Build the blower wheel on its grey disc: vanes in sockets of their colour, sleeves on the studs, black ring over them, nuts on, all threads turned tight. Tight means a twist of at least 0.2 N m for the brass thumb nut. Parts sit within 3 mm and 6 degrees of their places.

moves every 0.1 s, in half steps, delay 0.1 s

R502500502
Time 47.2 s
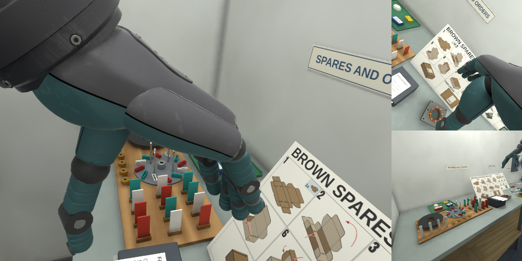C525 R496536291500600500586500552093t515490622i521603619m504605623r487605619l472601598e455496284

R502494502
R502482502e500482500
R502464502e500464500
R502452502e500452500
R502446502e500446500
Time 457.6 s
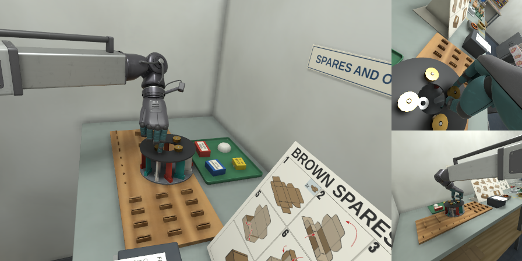C525 R480594416498600500532501405004t516530622i515566623m507533570r492529565l483531556e453542426

R501498498501384498500t499499500i500501500r500500499l501500500
R501498498501384498500i500501500r500500499l501500500
R501500498501386498500t499498500i500502500
R502500501503386499500t499497500i500503500
R503500499503384499500
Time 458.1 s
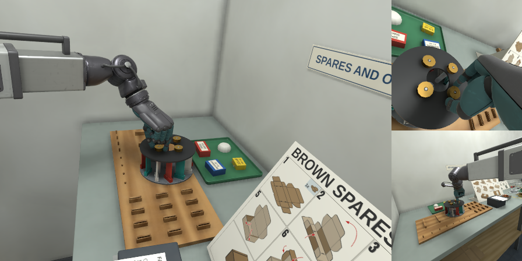C525 R480595416498600499598501479008t516527622i516569623m507533570r492529565l483531556e435541406

R503498499503386499500t499502500i499500500m499504517r499503513l499501515
R503498499503388499500t499506500i499498500
R504498500503390499500t500506500
R504500500504388500500t500505500i500496500
R504500500504386501500t500500499i501496500m500500501
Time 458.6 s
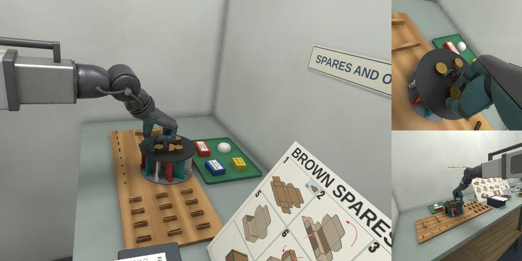C525 R480594416500600498570502571008t516529623i515568623m506536586r491532578l482532570e440541384

R504498500504384501500i500496499
R504498501504394501500t499505499i500498500
R504498501504466501500t500512497i501494499m500499497r500499497l501500498
R504500501501552503500t501517495i502489498m500498496r500499496l502499496
R500500500499602502500t500517494i502488497m500498496
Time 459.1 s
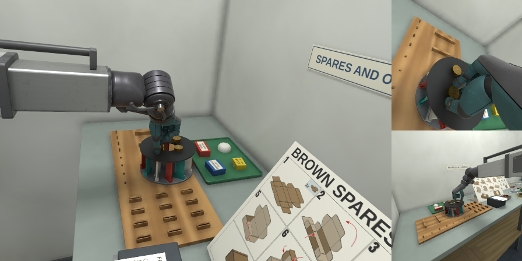C525 R481594416500600500513500599006t516529622i516565623m506536585r491531577l482532569e459542379

R502500501500616500500m501498496r500499496l502500496
R502500501502614501500t502515495m501498496r500499496l502500496
R502498501502612501500m500499496r500499496l501499496
R502498501500612500500t503515496m500499496r500499496l501499496
R504498501499616497500m500499496r500499496l500499496
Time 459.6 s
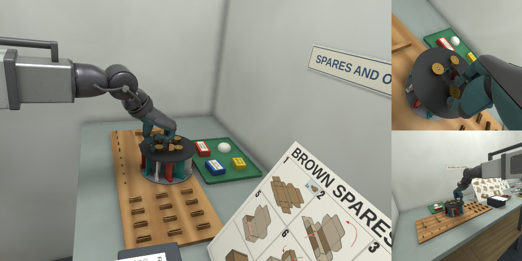C525 R480595416498600500590502544004t514531622i516566622m507533579r491530572l484531562e438541386

R504498501499616497500m500499496r500499496
R504498501499616497500t503514495m500499496r500499496l500500498
R504500501498618499500t504515495m500499496r500500496
R504500500498618499500m500500496r500500496l500501499
R504498500497616501500
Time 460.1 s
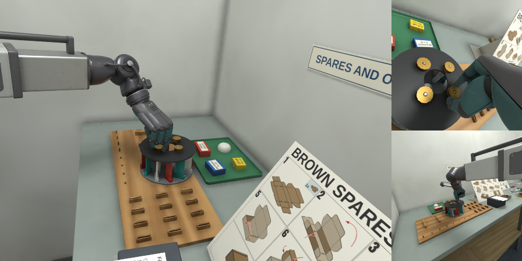C525 R480595416499600500584501445003t515531622i516566622m507532573r492529567l483530558e436542409

R502498501499616502500m500501498r500500496
R503500499499618502500
R503500499497610501500t503513496i501489498m500500499r500500498
R504498500497542501500t501505498i500496499r500500499
R503498499499456502500t499500500i501500500m500500501r500500501
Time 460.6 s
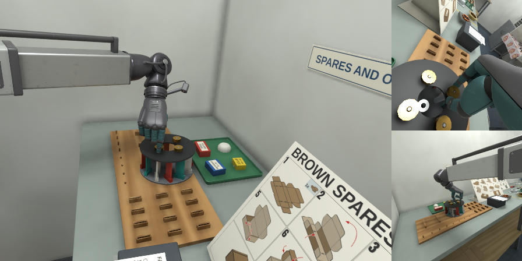C525 R480594416500600500503500400003t516531622i515566623m507533570r492529565l483531557e455542427

R501498498499404502500t500499500i501500500m500500501
R501500498500388500500t500499500i501500500
R503500499500384500500i500501500
R501500498501386498500t500498500i500502500
R503500499501386498500t499497500i499503500
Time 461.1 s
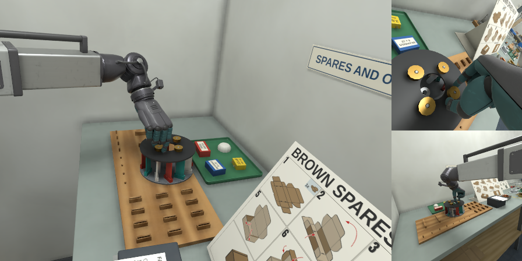C525 R481594416498600499579501438007t516528623i516568623m507533571r492529566l483531557e440542416

R501500498503386499500i499501500
R503500499503386499500t499497499i499501500m500501503r500500503l500500502
R503500499503386499500t500503499i500502500m499504516r499503512l499502514
R503498499503388499500t500506499i500499500
R504498500504390500500t500505500
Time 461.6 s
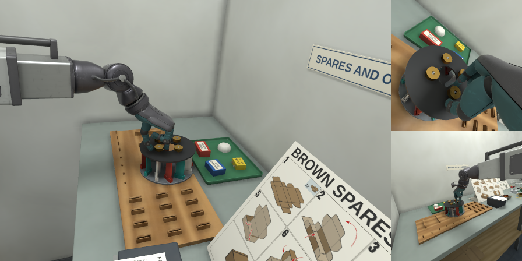C525 R480595416499600498593502536011t515527622i515571623m506534581r491530574l482531565e435542392

R504498500504390501500t500504500m500501503
R504500501504386501500t500498500i500498500
R504500501504386501500
R506498502504388501500i499498500
R504498501503450503500i500498500
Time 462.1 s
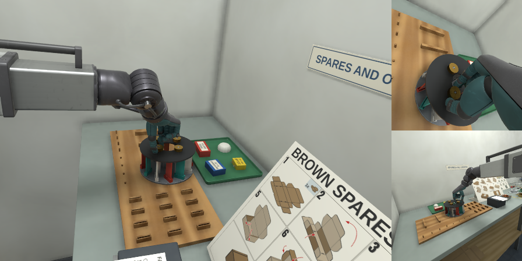C525 R480595416501600499520501598010t516527622i515568623m506536587r491532579l482533570e453542379

R504498501501538503500i500497500
R500500500501596503500i501496500
R500498500502614501500
R501498498502614501500t500502500i500499500
R503500499500612500500t500507498i500493499m500499499r500499498l501500499
